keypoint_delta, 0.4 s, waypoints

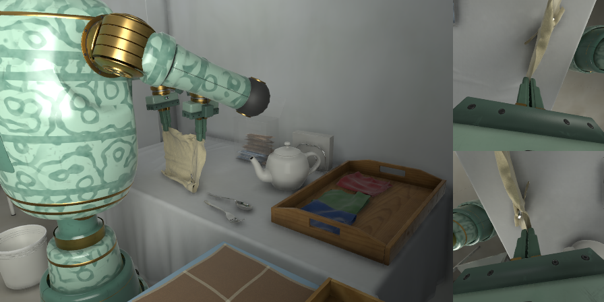R -98 320 1135, -7 100 7, 75 1 66, 2. L -228 317 1265, 7 100 -6, -68 1 -73, 2. Base. Camera 495, -1 31 95, 100 5 0

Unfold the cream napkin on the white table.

R492474493497499497504500503 L491474494497501497503501504
